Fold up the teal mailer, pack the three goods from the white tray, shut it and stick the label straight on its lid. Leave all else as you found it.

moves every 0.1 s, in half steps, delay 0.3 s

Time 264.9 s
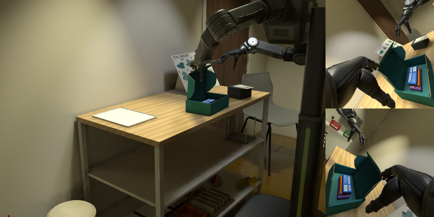C516 R597577751458590487413456479076t512495605i518584606m503584605r490584602l477583588e703561738 L546577679498590544510544411081t513511603i518412605m503410606r490410602l476412586e555513574

hold
hold
L504498500
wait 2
R481496503500500496500t500502500i500499500m500498500r500499500l500498501 L492498518495500496500t500493502i500502501m500503500r500503500l500502501
R454496507499502489500t500505500i500493500m500495500r500493500l500496502 L479496541490500494500t500487502i500508501m500508500r500508500l500506503
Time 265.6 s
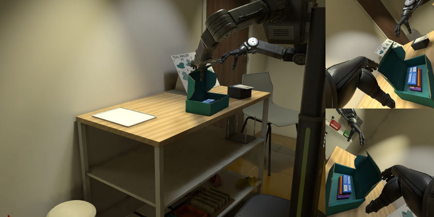C516 R597577751458590487413456479076t512495605i518584606m503584605r490584602l477583588e703561738 L547576679498590544510544411081t513511603i518412605m503410606r490410602l476412586e554513574

R416494514497502481500i500491500r500491500 L459494575483500489500t500486501i500512500m500512499r500512500l500508504
R391496518496502475500t500504500i500497500m500495500r500496500l500496502 L445496596477498487500t500493500i500511500m500511500r500512500
R382498518495502473500t500504500i500497500m500495500r500496500l500496502 L440498603474496487500i500503500m500504500r500505500l500506503
R390506516497502474500t500504500r500498500 L445506596476496490500r500503500l500502501
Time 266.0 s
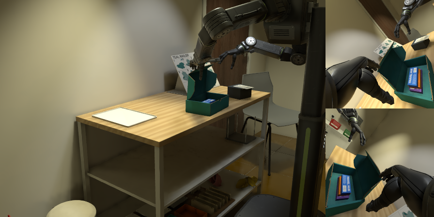C516 R592576752461591486411459480069t513498605i518579606m503581605r490580602l477581589e699562739 L545576683501591542511541410073t513502605i518418606m503415606r490416602l476416588e551511577

R419528505498502483500t500502500i500500499m501500500 L464526572484498495500t500492500i500504500m500501500l500503501
R449550494500502491500t500509500i500497500m500498500 L487550548490500499500t500498500i500500499
R473562483t500502500i500501500m500499500 L506560531t500493500i500501500m500502500
R482558476t500509500i500495500m500496500 L516558525t500502500i500499500m500503500
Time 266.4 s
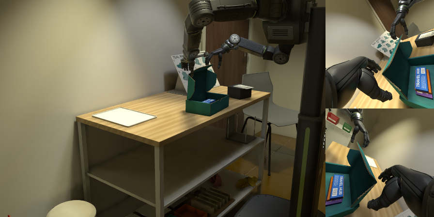C516 R573577755476596484406473481060t513503605i518575606m503575605r490575602l477576591e677561747 L535577700508595529515527405062t513498605i518424606m503422606r490424602l476422591e539500601

R484542470t500497500i500500499m500499500 L523540526
R485524467 L526524527
R486510469i500502500m500501500 L527510524
R492504473501500502500 L524504519
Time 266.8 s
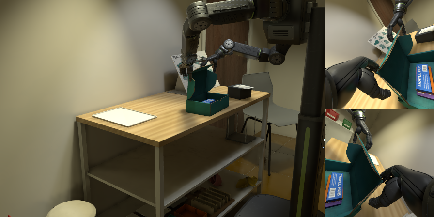C516 R568587753478596483405475482051t513509605i518572605m503573605r490575602l477576591e669562745 L535587706508596526515524404055t513493605i518425606m503425606r490425602l477424591e538504613

R504504478504500507500t501499500e505512479 L526506506506500506500
R516506480509500513500 L526506493509500513500
R531512477517500523500t501501500 L534512479517500523500
R539514472522500531500t502502500 L539512472523500531500t501498500e539596422
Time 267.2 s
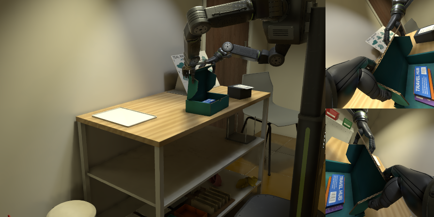C516 R565589748478596484405475482058t512503605i518574605m503574605r490575602l477576591e667563742 L539589710508596526515524404058t512497605i518426606m503426606r490425602l477424591e538509616

R545518469525500537500 L545518469527498538500e555610418
R545520469526500540500 L543520470528498539500
R541526471526500540500t502502500 L539524472528498539500t501497500i500501500m500501500r500505500l500504501
R539530472526498540500 L538528473528500539500t501492500i500504500m500502499r500506500l500505501
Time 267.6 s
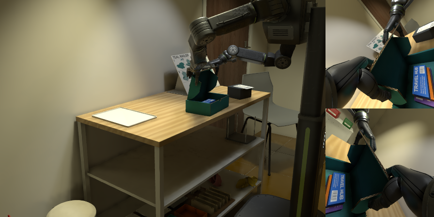C516 R569591744465593493409464479058t512503604i518574605m503574605r490575602l477576591e675566737 L544591708496594535511535407058t512496605i518426606m503426606r490425602l477424591e542520608

R535532472526498540500 L536532474529500541500t501491500i500505500m500503499
R531532474525500539500t503501500 L534534475528500539500t501493500m500503500r500503500l500503500
R523530479522502531500 L529532478523498533500t500496500r500504500l500504500e597580465
R524528489517502523500e502434617 L522528481517498527500t500498500m500502500e574554481
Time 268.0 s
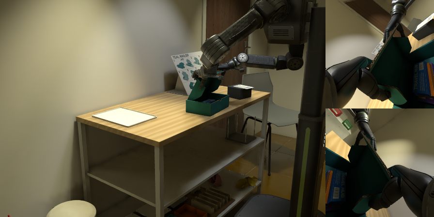C516 R575595740444583507420448471057t512504604i517574605m503574605r490575602l477576591e689568731 L550595704475583550501551414054t512494605i517427605m503427605r490430602l477428592e553537595

R521522500511502512500t502502500e492444595 L515518490t500499500e541530491
Re495466553 Lt499500500i501502500e521514497
hold
Rt500501500 Lm500499500
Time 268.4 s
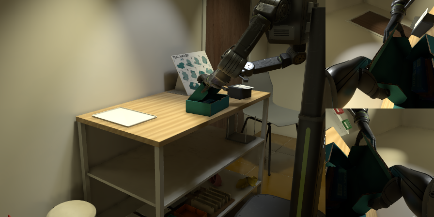C516 R579600737431570517429439465057t514504604i517574605m503574605r490575602l477576591e695561743 L554599700460570559491561422050t512491605i517428605m503430605r490434602l477432592e569551588

Lt501500500i500501500
hold
hold
R501496497t500501501
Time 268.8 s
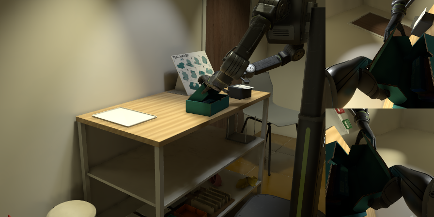C516 R580600737429569518430438464057t514505604i517574605m503574605r490575602l477576591e695557749 L554600700459569560490562422051t511493605i518428605m503430605r490434602l477432592e572553588

R503496496
hold
Rt499501500
hold
Rt499500500i500499500r500498500l500498500
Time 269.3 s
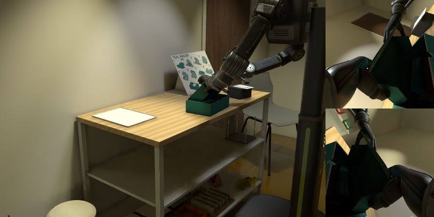C516 R580600737430569518430438464057t513504605i517574605m503574605r490575602l477576591e695557749 L554600700459569560490562422052t511493604i517428605m503430605r490434602l477432592e572553588

Rt500505500i500496500m500498500r500494500l500494500
Rt501510500i500494500m500497500
hold
R503502496501500502500t501507500m500497500r500496500l500497500 L498496496
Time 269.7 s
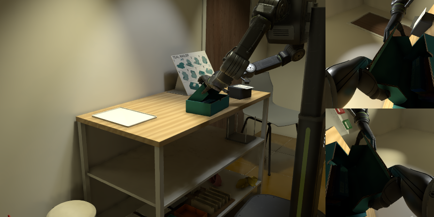C516 R580600737429569518430438464058t512504605i517574605m503574605r490574602l477575592e695557749 L554600700459569560490562422052t511493604i517428605m503430605r490434602l477432592e572553588

R506506494502500504500t500503500i500496500m500497500r500496500l500496500 L493492490
R509514491504500507500t500501500r500496500 L491480480
R514524488507500510500t500499500 L499464469
R514526488507500510500i501497500 L517452464t501502500i500497500m500496500r500491500l500492499
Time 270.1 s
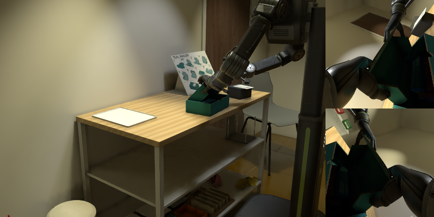C516 R580600737429568518431438464049t512510605i517572605m503570605r490568602l477569591e695557749 L554600700459569560490562422052t512493604i518428605m503430605r490434602l477432592e572553588

R514526488507498510500 L539444463498496496500
R510518493t501500500m500501500 L548450476495490491500
L542468493490482481500
Rt502500500 L531486511484476475500t500501500
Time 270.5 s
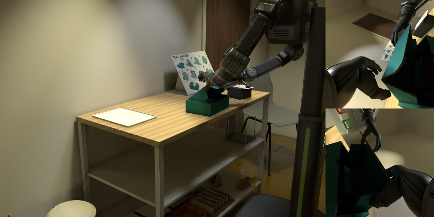C516 R581604735426564521434435462049t511508605i517571605m503569605r490565603l477566591e694556750 L555594695459569560490562422053t513494605i518428605m503428605r490430602l477428592e571549583

Ri500498500 L522498520482472471500
L521504523479470470500
L521504523479470470500
Rt501500500 L523504522478470469500
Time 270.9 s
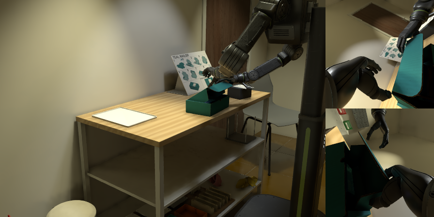C516 R582605734424562521436435460050t511507605i517571605m503569605r490565603l477566591e693556751 L561589694461577551506557418057t513495604i518426605m503426605r490425602l477424591e569545581

L523502522478470469500
L521502523481470469500
L520502524481470469500e498526563
L519502522481470469500
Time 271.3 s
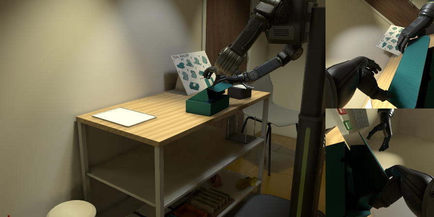C516 R582605734424562521436435460051t512507605i517571605m503569605r490565603l477566591e693556751 L564590697468588534530544415057t513496604i518426605m503426605r490425602l477424591e567549589

L519502522479470470500
L519504522480472472500
L518506524480472472500
L517512527485478476500
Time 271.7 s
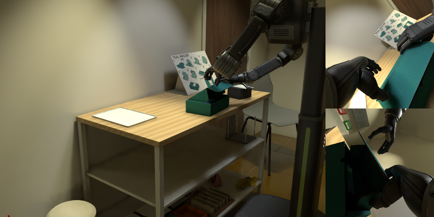C516 R582605734424562521436435460051t512507605i517571605m503569605r490565603l477566591e693556751 L568591701480596519552526418057t513496604i518426605m503426605r490425602l477424591e567554599

L518522533488484482500
L518528533492492489500
L514528531493496492500
L511522521
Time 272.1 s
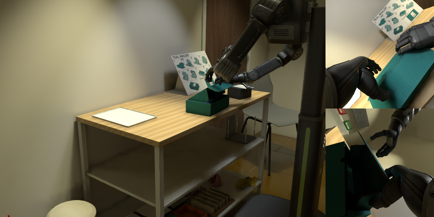C516 R582605735424562521436435460051t512507605i517571605m503569605r490565603l477566591e693556751 L571593705494600506566509426057t513496604i518426605m503426605r490425602l477424591e569558610

L506512511497500499500
hold
hold
hold
